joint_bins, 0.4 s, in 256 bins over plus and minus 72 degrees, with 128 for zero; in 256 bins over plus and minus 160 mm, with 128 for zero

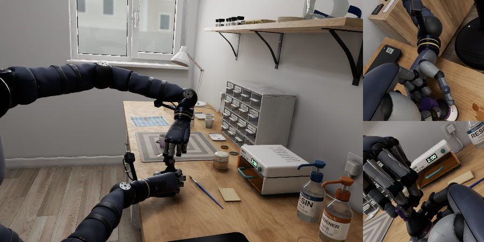R joints 32 -8 -63 72 -50 -32 150, 565 256 55, 36 91 -22, 93 -34 15, 32, tips 15 21 124, 20 68 126, 4 68 125, -12 63 121, -28 64 110. L joints 96 40 -110 61 139 -86 -105, 566 260 102, 0 0 -100, 47 88 0, 23, tips 25 -29 124, 23 -68 125, 6 -66 124, -10 -41 62, -21 -40 56. Torso joints 612. Camera 370 -596 495, 24 93 -28, 97 -23 7

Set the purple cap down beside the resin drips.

128 128 128 128 128 128 128 45 128 128 128 128 128 128 128 128 128 128 128 128 128 128 128 129 120 129 118 125 111 110 107 123 128 128 128 128 128 128 126 128 128 128 130 128 128 129 127
